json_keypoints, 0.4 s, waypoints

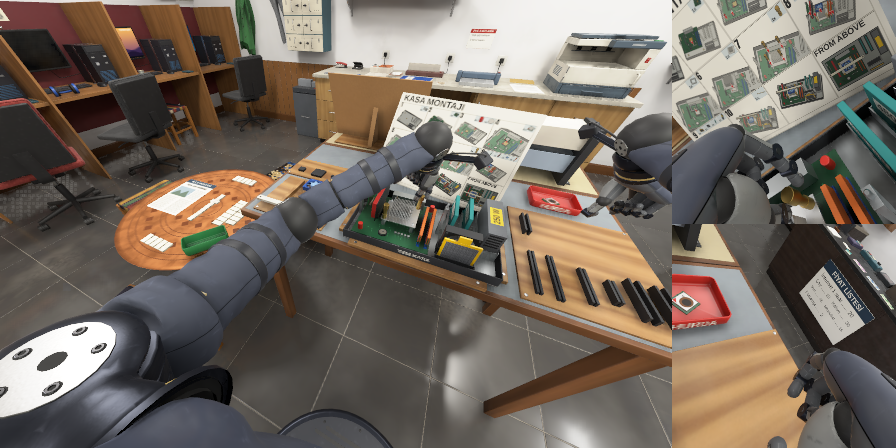R 747 -343 921, 0 1 -100, 56 -83 -1, 25, tips 17 19 106, 16 75 108, 6 44 74, -10 40 66, -21 39 60. L 699 45 889, 1 1 -100, -100 -2 -1, 0, tips 3 -36 124, 28 -58 126, 7 -45 69, -10 -42 62, -21 -41 56. Base. Camera 125 36 1261, 66 32 -68, 44 -90 0
{"right": {"points": [747.5, -343.3, 1040.8, 734.8, -324.1, 920.9, 760.1, -361.2, 920.7], "thumb": [16.7, 19.1, 106.4], "index": [16.3, 74.6, 107.8], "middle": [6.2, 43.6, 74.3], "ring": [-10.1, 40.3, 65.9], "little": [-21.4, 38.8, 59.6]}, "left": {"points": [697.2, 43.9, 1009.0, 688.7, 45.1, 888.9, 709.0, 45.5, 889.2], "thumb": [3.2, -36.0, 124.2], "index": [28.1, -57.6, 125.8], "middle": [7.1, -45.0, 69.0], "ring": [-10.0, -41.9, 61.8], "little": [-21.4, -40.7, 55.6]}, "base": [0.0, 0.0, 0.000]}

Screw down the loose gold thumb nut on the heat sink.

{"right": {"points": [747.3, -343.3, 1041.0, 734.4, -323.9, 921.1, 760.1, -361.3, 920.9], "thumb": [16.8, 19.0, 106.4], "index": [16.2, 75.1, 107.8], "middle": [6.2, 43.6, 73.9], "ring": [-10.2, 40.6, 65.3], "little": [-21.1, 38.8, 59.7]}, "left": {"points": [696.8, 43.6, 1009.4, 684.5, 44.7, 889.2, 712.6, 45.1, 889.6], "thumb": [17.3, -31.6, 124.1], "index": [15.3, -61.0, 125.9], "middle": [7.0, -45.0, 68.3], "ring": [-10.0, -41.9, 62.0], "little": [-21.0, -40.7, 55.6]}, "base": [0.1, 0.0, 0.000]}
